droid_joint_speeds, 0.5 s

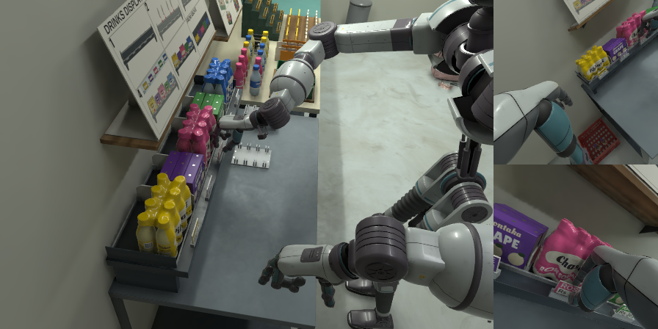R joints 84 29 -95 100 12 -77 99, 774 -5 177, 32 0 -95, 93 -19 32, 4, tips 21 41 153, 24 75 155, 9 54 93. L joints 116 106 -102 110 91 -54 -7, 487 648 357, 0 1 -100, -99 17 0, 85, tips 21 14 152, 22 -130 152, 9 -54 93. Torso joints 534. Base. Camera 562 1095 1089, 8 -74 -67, -99 -15 5

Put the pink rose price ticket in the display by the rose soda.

[0.09, 0.09, 0.01, 0.22, 0.11, -0.10, -0.05, 0.97, 0.000, 0.000, 0.000, 0.000, 0.000, 0.000, 0.000, 0.000, 0.000, 0.00, -0.01, -0.01, -0.01, 0.00, 0.00, 0.00, 0.28, 0.000, 0.000, 0.000, 0.000, 0.000, 0.000, 0.000, 0.000, 0.000, 0.001, 0.000, 0.000, 0.000]
